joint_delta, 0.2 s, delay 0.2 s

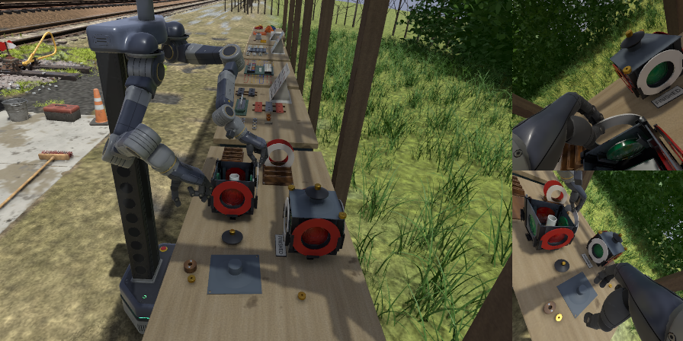R joints 97 49 -39 75 70 -106 -72, 294 -572 301, 0 0 -100, 87 50 0, 58, tips 15 10 124, 24 83 125, 6 83 125, -10 40 66, -21 39 59. L joints -29 88 -124 62 56 -67 113, 485 -192 229, 13 0 -99, -99 -2 -13, 0, tips 15 -41 124, 24 -51 126, 6 -52 124, -10 -43 56, -22 -41 51. Torso joints 819. Base. Camera 480 -1352 841, 0 87 -48, 100 3 5

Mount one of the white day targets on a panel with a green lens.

R500499500500500500499499t500500500i500500500m500500500r500500500l500500500 L494462502472472511506501t510448458i490533478m497526481r500500500l500500501 B500500500
